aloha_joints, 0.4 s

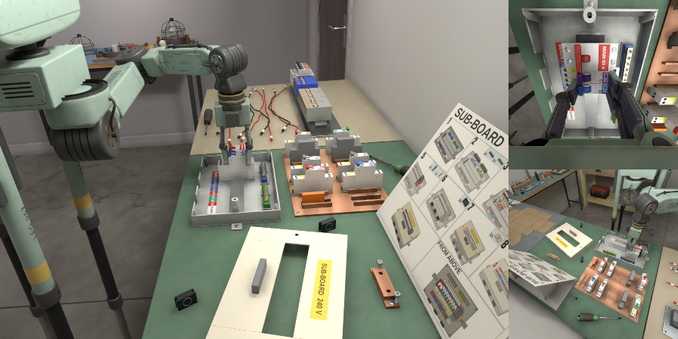R joints -89 98 73 133 -108 -96 44, 538 123 76, 0 0 -100, 100 0 0, 44. Torso joints 611. Base. Camera 587 -812 527, -1 88 -47, 100 -3 -6
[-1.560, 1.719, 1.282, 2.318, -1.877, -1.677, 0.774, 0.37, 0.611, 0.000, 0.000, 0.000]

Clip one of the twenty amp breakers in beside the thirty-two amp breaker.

[-1.559, 1.720, 1.281, 2.315, -1.879, -1.679, 0.775, 0.52, 0.612, 0.000, 0.000, 0.000]
